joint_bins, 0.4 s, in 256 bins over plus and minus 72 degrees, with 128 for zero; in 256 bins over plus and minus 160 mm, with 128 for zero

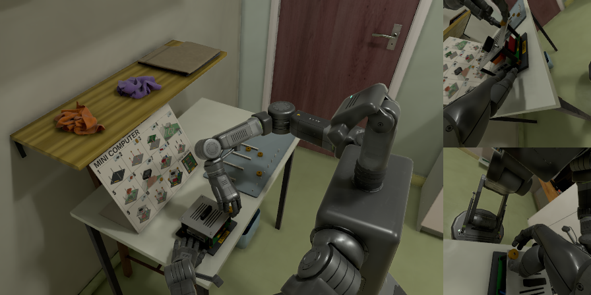R joints 87 21 -88 86 120 -87 -90, 388 -22 99, 0 1 -100, -89 45 0, 29, tips 15 25 124, 24 68 126, 6 69 126, -10 40 66, -22 39 60. L joints 39 60 -54 113 72 -45 -31, 426 193 -10, 20 0 -98, -35 93 -7, 30, tips 55 -104 74, 27 -143 97, 5 -153 102, -18 -145 97, -40 -123 85. Torso joints 250. Base. Camera 43 653 990, 37 -67 -64, -87 -49 0

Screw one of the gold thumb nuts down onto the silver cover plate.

130 118 126 119 126 110 101 37 128 131 128 128 121 128 128 121 128 128 128 128 128 128 128 128 128 128 128 128 128 128 39 128 128 128 128 128 128 128 128 128 128 128 128 128 128 128 128 128 128 128
